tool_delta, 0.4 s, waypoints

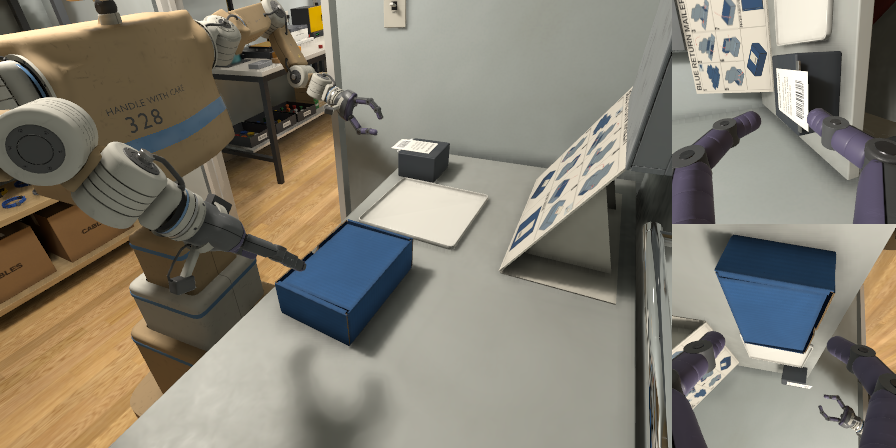R -130 350 461, 44 78 44, -82 15 55, 81, tips 0 -55 146, 0 43 147. L 85 395 1136, 70 36 -62, -30 93 20, 36, tips 0 27 146, 0 -26 147. Base. Camera 525, -5 54 84, 100 8 0

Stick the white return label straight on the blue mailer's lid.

R514492491502500500493t500500500i500492500 L492507497502498498501t500500500i500500500 B500500500
